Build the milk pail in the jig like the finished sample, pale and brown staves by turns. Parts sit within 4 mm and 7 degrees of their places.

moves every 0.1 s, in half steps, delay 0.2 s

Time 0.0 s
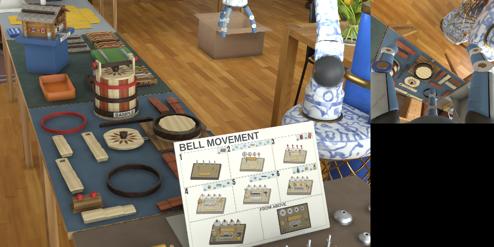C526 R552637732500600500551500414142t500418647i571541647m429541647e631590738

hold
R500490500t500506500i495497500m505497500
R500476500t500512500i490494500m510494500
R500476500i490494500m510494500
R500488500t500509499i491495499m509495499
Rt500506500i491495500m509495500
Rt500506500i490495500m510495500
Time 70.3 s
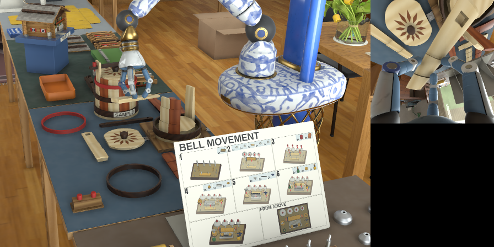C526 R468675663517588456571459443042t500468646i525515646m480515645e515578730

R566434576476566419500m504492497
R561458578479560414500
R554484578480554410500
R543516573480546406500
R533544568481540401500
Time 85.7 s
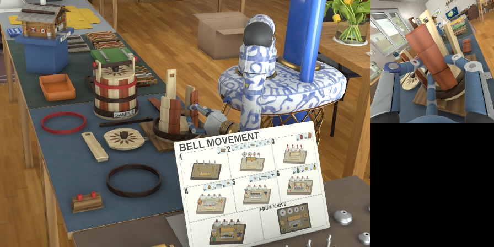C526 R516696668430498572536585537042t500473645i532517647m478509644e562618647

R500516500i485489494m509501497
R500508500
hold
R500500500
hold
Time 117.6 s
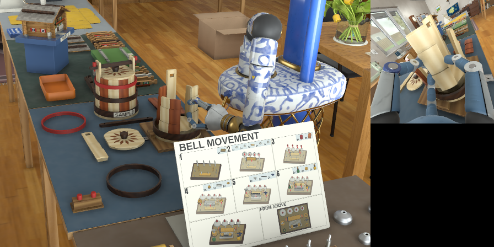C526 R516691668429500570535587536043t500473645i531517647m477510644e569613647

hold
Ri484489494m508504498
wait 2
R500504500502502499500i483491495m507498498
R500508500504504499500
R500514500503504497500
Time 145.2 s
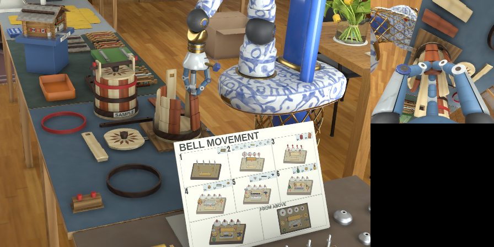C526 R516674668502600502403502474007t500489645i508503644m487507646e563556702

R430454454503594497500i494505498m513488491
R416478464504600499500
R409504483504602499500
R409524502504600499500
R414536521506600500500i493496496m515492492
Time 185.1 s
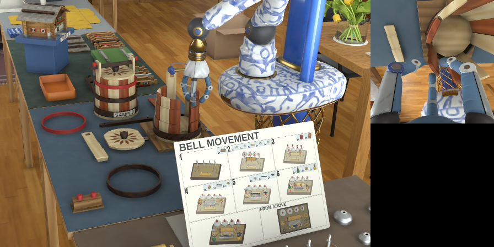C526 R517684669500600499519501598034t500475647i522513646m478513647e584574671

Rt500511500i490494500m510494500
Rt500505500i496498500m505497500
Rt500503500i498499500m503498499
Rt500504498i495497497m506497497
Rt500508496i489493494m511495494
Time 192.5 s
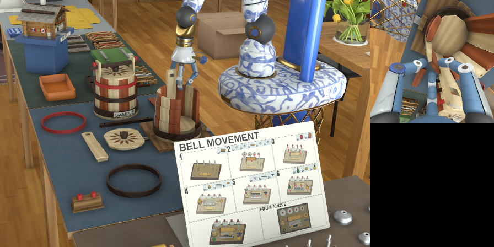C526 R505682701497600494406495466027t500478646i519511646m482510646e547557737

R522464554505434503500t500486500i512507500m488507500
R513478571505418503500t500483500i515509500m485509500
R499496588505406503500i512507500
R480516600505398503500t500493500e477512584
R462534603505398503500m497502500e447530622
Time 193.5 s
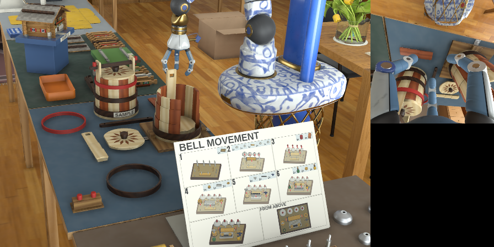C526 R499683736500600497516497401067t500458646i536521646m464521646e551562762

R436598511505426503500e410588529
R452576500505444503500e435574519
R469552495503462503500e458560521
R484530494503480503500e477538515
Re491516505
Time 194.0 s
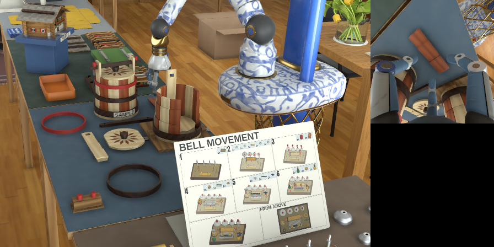C526 R482706742501600499575499434067t500458646i536521646m464521646e528586776

hold
hold
hold
R500508500
R500516500
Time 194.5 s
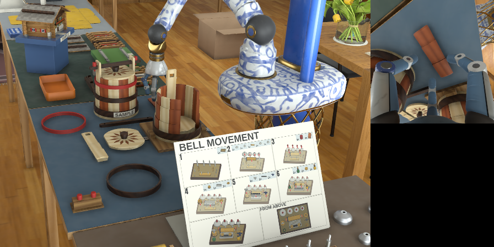C526 R480710742499600501580501441067t500458646i536521646m464521646e525591778

R500526500
R500534500e486528510
R500536500e487538519
R501532502e489534514
R500522500
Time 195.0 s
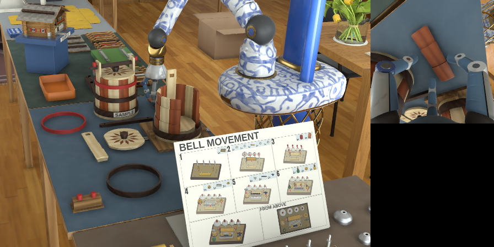C526 R480715742499600501580501441067t500458646i536521646m464521646e523595779

R502514499
hold
hold
hold
Rt500505500i495497500m505497500
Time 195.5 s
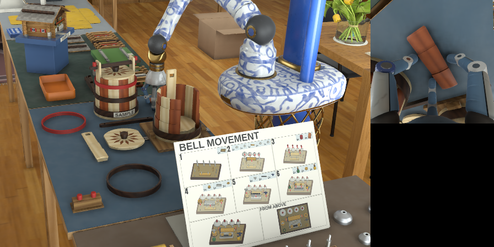C526 R480721742499600501580501441067t500458646i536521646m464521646e521600781

Rt500511500i490494500m509495500
Rt500511500i490494500m510494500
Rt500503499i496497499m504497499
Rt500504498i491495497m508496497
Rt500508496i485491494m512495495
Rt500509497i486492495m512496496
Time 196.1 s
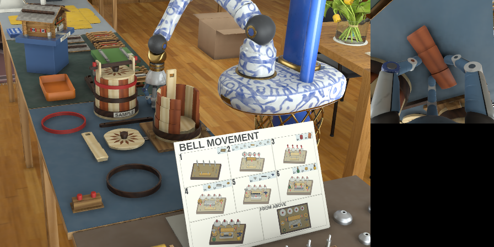C526 R480720742499600501580501441052t500467647i531518647m471516647e521600781

Rt500510498i485491495m512495497
Rt500507499i484491495m510498498
hold
Ri485491495m509501498
R499496498
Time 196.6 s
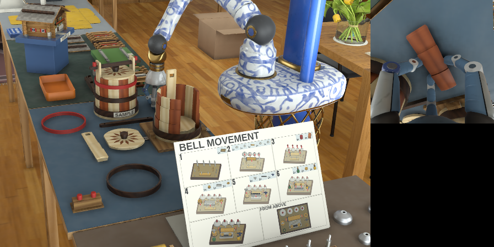C526 R480721742499600501580501441044t500471645i530517646m475510644e521600781

R499488498
R501468498502500501500m510502497
R501442498506500505500
R502410493509498508500
R507384488514494512500m510503498
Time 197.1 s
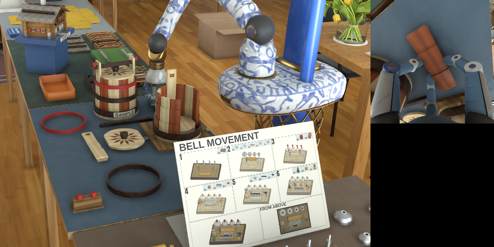C526 R480718742499600501580502441044t500472645i530518646m476510644e522598780

R511368482517494516500
R515364473520494517500e576390432
R518364463522492518500e583394415
R522368454525492520500e590402402
R529376441525492522500
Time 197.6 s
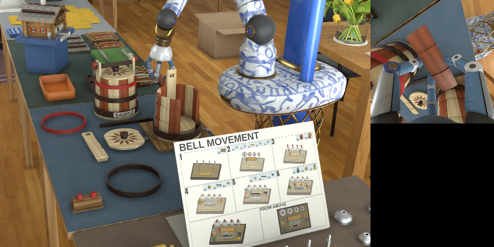C526 R482688738486598514581519445044t500472645i531518646m476511645e537574770

R537384427528492525500
R545402412533492526500e590452381
R551422399537492525500e556476402
R554442388537490527500i485490495m510503498e551486383
R558464379540490528500e576498327
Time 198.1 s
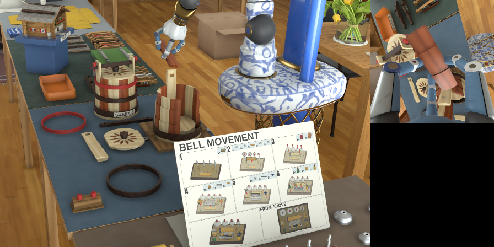C526 R490657722464586535578549460044t500472645i531518646m476511645e562553741

R562492373542492529500
R562520371542492529500t500505498i484492495m508497497
R558550380542492529500
R551576391541494527500
R543600406541494527500e573666332
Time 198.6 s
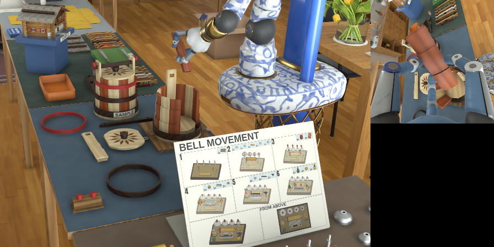C526 R504650692442556559563577489044t500472645i532517646m477512645e584558696

R534618423541496525500e554686359
R525624443538496522500i485489495m508501498e530688391
R514622462533498519500e513678423
R506604479525498515500
R502572491517498509500
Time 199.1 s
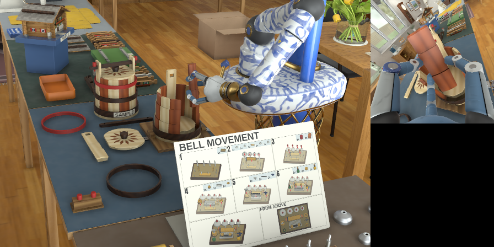C526 R514675671430515570543587523043t500473645i530519646m477509644e601601655

R499540498509498503500
R500516500
R500504500i486488495m508502498
hold
hold
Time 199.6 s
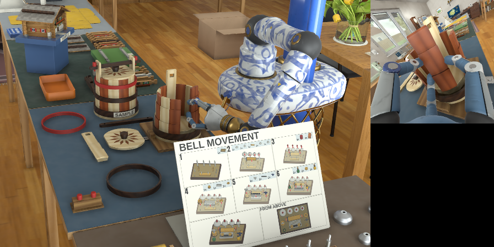C526 R515691668429499570535586537043t500473645i531518646m477510644e601625648

hold
hold
R500502500501500502500i484492495m507499498
R500506500502500501500
R502512499504500501500
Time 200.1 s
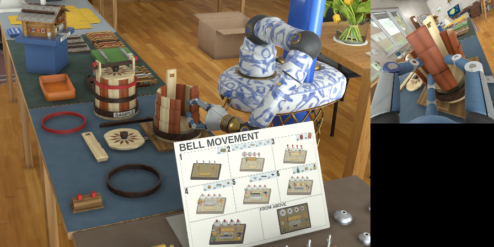C526 R515691668429499570535586537043t500472645i531517646m478510644e601625648

R502516501
R501518502502502501500i485490495m508501498
R500520500i486489495
R500526500500500500500
R500528500
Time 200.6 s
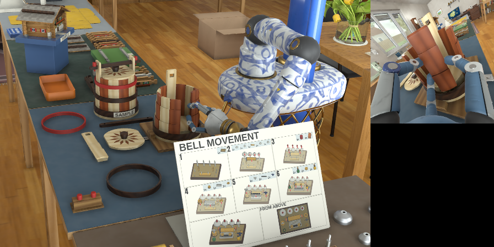C526 R516695668430496571534586539042t500472645i530518646m477509644e600629647

R500524500
R498516501
hold
R500502500
R500500500
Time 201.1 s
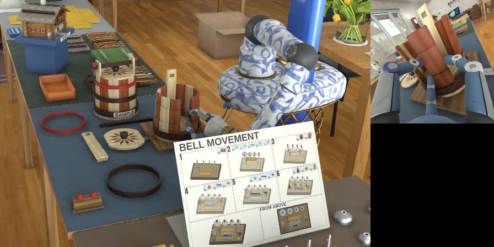C526 R515700668429496571534586539042t500472645i531518646m477509644e599634647

hold
Rt500504499i489492497m506501499
Rt500501499i496497499m502500499
Rt500499500i501500500m499500500
Rt500499500i501500500m499501500
Rt500498500i501501500m498502500
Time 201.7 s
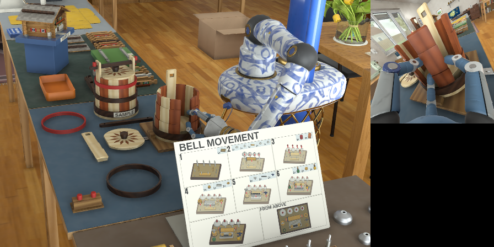C526 R515701668429497571534586538043t500472645i532518647m477509644e599634646

Rt500497500i501501500m498502500
Rt500493501i504502500m493505501
Rt500486502i510505500m487510502
Rt500486502i509505500m486511502
Ri505503500m489509502
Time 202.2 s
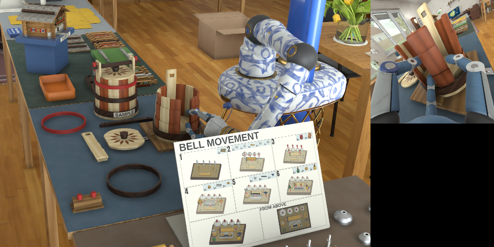C526 R515701668429497571534586538053t500467645i535520647m473512644e599634646

Rt500495500i501501500m492508501
Rm492508501
Rm491509500
Rt500499500m491510500
R500502500m490511500
R501502498m491511500
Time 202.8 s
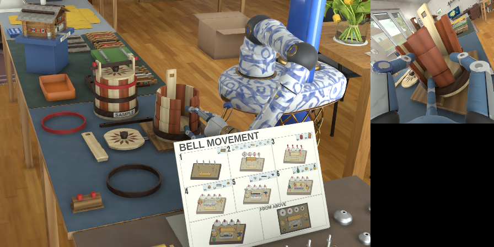C526 R516700668429497570534586538074t500454647i541524647m463518646e599634646

R507502494m492511500
R514502485500500494500
R522500477498500486500m494510500
R527496471495498470500
R526492467495496454500t500503500i498499500m499502500e492414509
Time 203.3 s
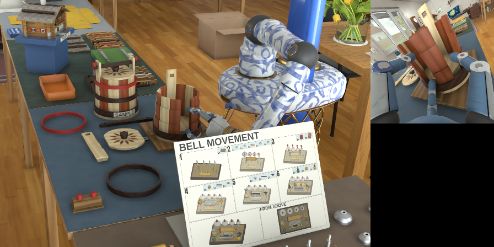C526 R518700666429499570536585538081t500453647i541524647m457526647e599633647

R520490461490492438500t500505500i496497500m508492500e477388515
R516492456487488429500
R514496450486484425500t500501500i499500500m504494500
R513502446484478425500t500505499i494497499m502497500
R514506442481474428500t500501500i498499500m502499500
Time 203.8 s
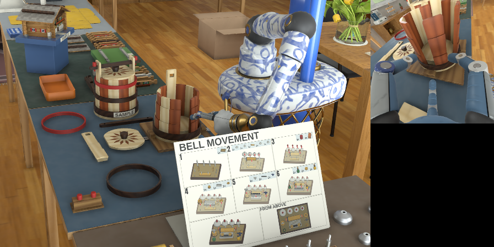C526 R524700656434539564571561536073t500457647i538522647m460524647e595610650

R513510440480470431500t500502500i497498500m504498500
R510514441476466434500t500498500i501500500
R509518445472464435500t500499500m502499500
R507522454469460438500
R505524461466458441500
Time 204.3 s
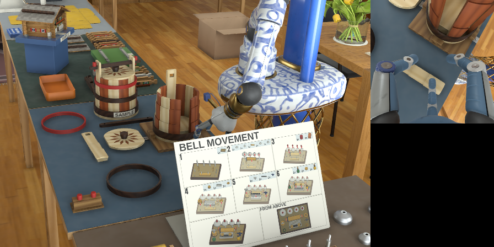C526 R528704640459583539584518551067t500459646i536520647m463521647e575587659

R502522472468460449500
R499520482469466457500
R499514490476476469500
R499510496484484480500
R500506500491492490500
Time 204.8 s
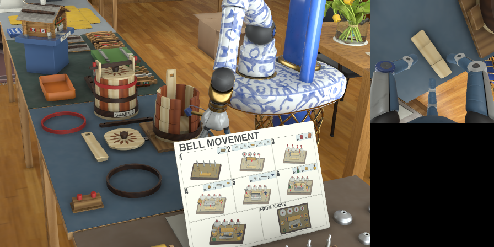C526 R530710630494600505566500575068t500458646i536521646m464521647e549580671

hold
hold
hold
hold
hold
R500508500
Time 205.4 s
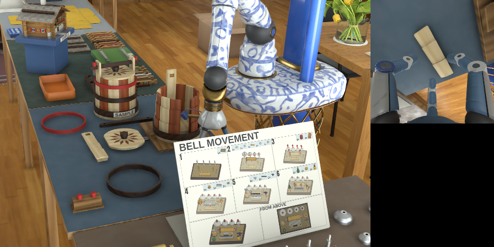C526 R530711630500600499562500578068t500458646i536521646m464521647e541581675

R501516502502500499500
R501528502
R501536502
R500538500499500498500e498524480
R502534499e499522482
R502524499e499516488
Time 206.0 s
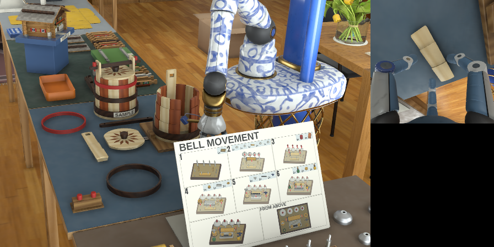C526 R530716630500600500562499578068t500458646i536521646m464521647e540584672

R501514502e498510492
Re499504496
hold
hold
Rt500502500i498499500m502498500
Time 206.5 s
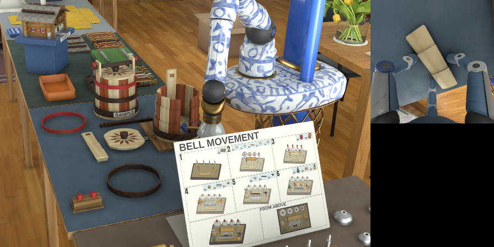C526 R530721630501600500562499578068t500458646i536521646m464521647e540588669

Rt500508500i493496500m507496500
Rt500512500i490495500m510494500
Rt500501500i498499500m502499500
Rt500503499i494497498m506496498
Rt500506497i488493496m510495496
Rt500510497i486492495m514493495
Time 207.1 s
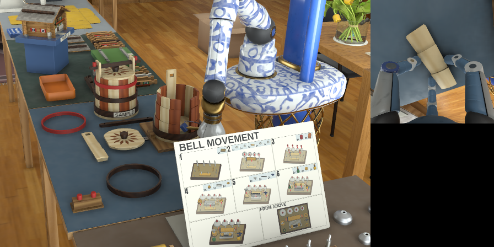C526 R530721630501600500562499578055t500465647i532518647m469517647e540588669

Ri487493496
Rt500508498i485492495m511496497
Rt500507499i484491495m509499498
hold
Rm509501499
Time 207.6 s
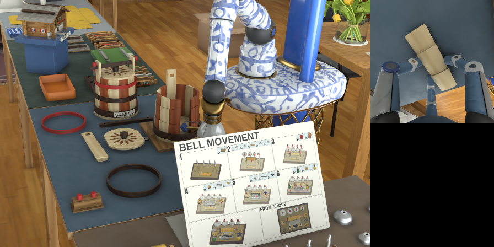C526 R530722630501600500562499578044t500471645i530518646m476510644e540588669

R500494500501502502500i486490495m509502498
R500488500503502503500
R501478504507508510500i486490496m510502498
R502470508513516521500
R505464517520524538500
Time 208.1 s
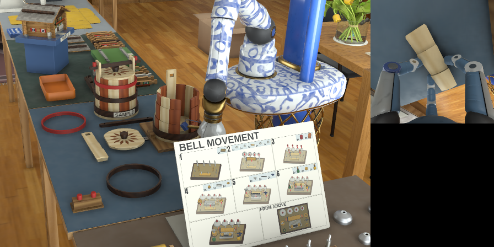C526 R530720630499600502563499577044t500472645i530517646m476510645e541587669

R505462525526532551500i484492495m508498497
R508460539526536561500
R507458552524538568500
R506458561521536571500i485491495
R505462567518532574500m508501497
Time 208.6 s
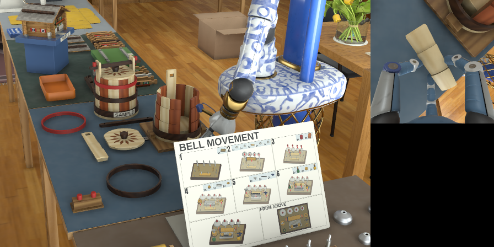C526 R530711638464590524579515560043t500472645i531518646m477510644e569584661

R504466570515528577500m508501498
R504470570511526578500i486490495e625592486
R503480566509522579500t500505498m508502498e617616488
R501488558509518579500e599634489
R499498544508512575500e573636493
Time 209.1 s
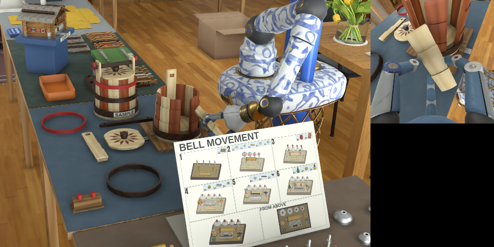C526 R530701656427549548568559543043t500472645i531518646m477509644e603598657

R497504532505508565500e549634496
R496508520502504549500m508502498e527602498
R497506511501502531500e513570500
R497506505502500514500
hold
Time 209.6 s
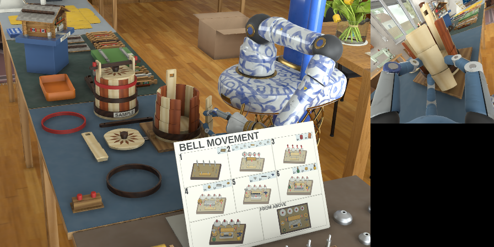C526 R529699665417502556530586542043t500473645i531517646m477510644e621629656

hold
R500498500
hold
hold
hold
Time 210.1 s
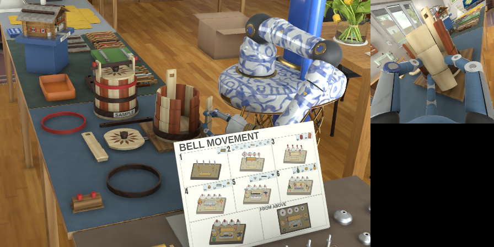C526 R529699666417498556526587543043t500473645i531517646m477510644e621634656

R500506500i486489495m509503498
R500512500501500498500
R498516501503500497500
R499516502503500497500i484492496m507498498
R499512502
R500508500
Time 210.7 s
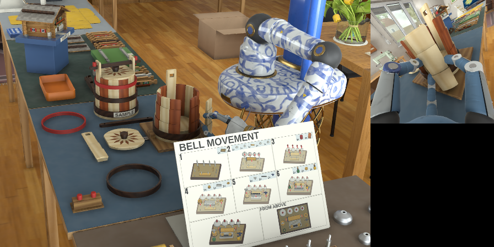C526 R529702666417498556528586544043t500473645i532517646m478511644e621635656

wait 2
Ri485491495m508502498
hold
Rt500503499i489493497m505501499
Rt500501499i496498499m502500499
Rt500499500i500501500m499500500
Rt500499500i501501500m499501500
Rt500498500i501501500m498502500
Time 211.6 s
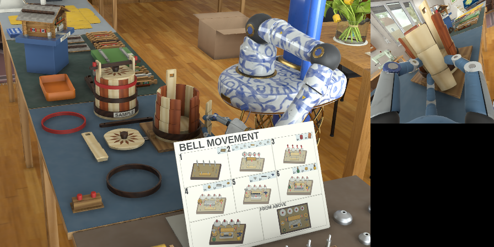C526 R529704666417499556528585544043t500472645i531517647m477508644e620637655

Rt500497500i502501500m498502500
Rt500493501i504502500m493506501
Rt500487502i509505500m487510502
Rt500486502i509505500m486512502
Rt500489501i505503500
Rm494506501
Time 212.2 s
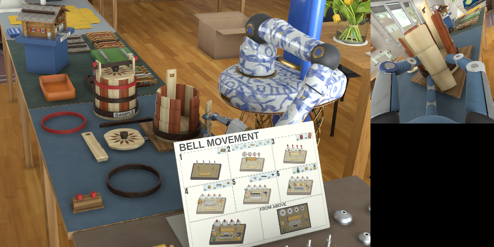C526 R529704666417499556528585544057t500464646i536520647m470513645e620637655

Ri499500500
hold
R503500497
R510498493
R523492487492502500500
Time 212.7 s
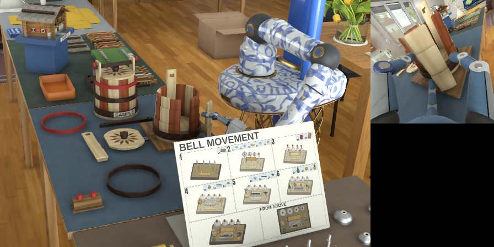C526 R529704666417499556528585544077t500454647i541524647m460523647e620637655

R534482480480502502500
R541468475459504502500
R543452475438508502500t500503500i497499500m503499500e529410529
R536440479418516504500t500509500i493496500m507496500e527384540
R525434484407522505500t500512500i490494500m510494500e519376549
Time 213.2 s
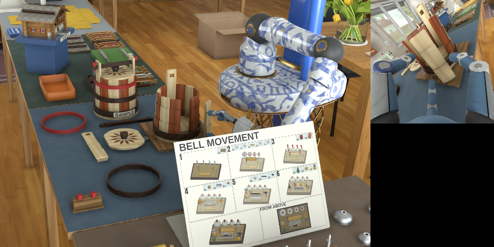C526 R536700661418506556528591530077t500454647i541524647m460523647e623629657

R511438495405532503500t500512500i489494500m511494500e505378551
R501442504404538501500t500512500i489493500m511494500
R489450512410546498500t500503499i498498499m502499499
R482456516413552496500t500505499i493496498m506496498
R475464520419560493500t500503500i497498500m502498500
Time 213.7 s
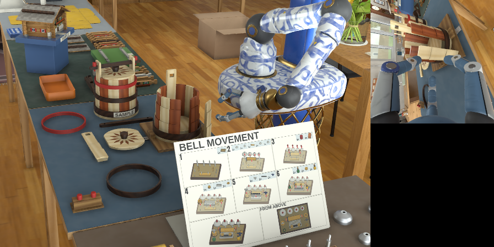C526 R541686658429549551522583449050t500468647i529517647m471517647e626598670

R472470525424566489500i496498500m503498500e440412545
R468478526431570485500t500503501i497498501m503499501
R468484526437574483500t500502499i496498499m503498499
R468490524441578478500t500507498i491495497m509495497
R471496521446580474500t500502500i498499500m501499500
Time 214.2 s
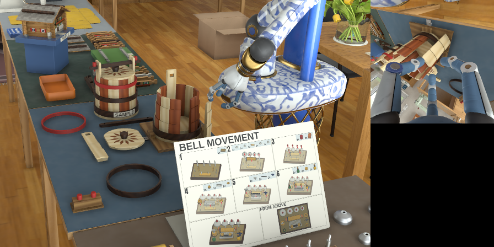C526 R536679663458585532481527406039t500473647i524514647m476514646e612573682

R476500518457576473500t500499501i501501501e410462527
R483504513467568472500e426476518
R490504507477550478500e445486510
R493502504485532486500e466492506
R499502502
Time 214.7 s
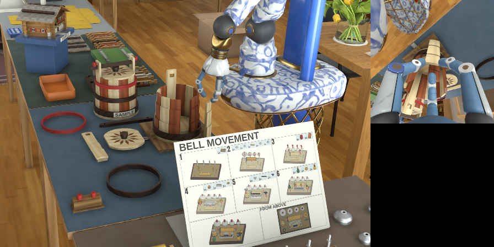C526 R531678667494599508425500434033t500475647i521512646m479512646e588560690

R501502502498504499500i501500500
hold
hold
hold
hold
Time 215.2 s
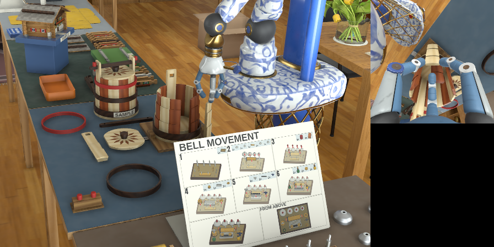C526 R530679668501600501416501446034t500475647i522513647m478512646e583559691

hold
hold
R500506500
R500516500501498498500
R500526500
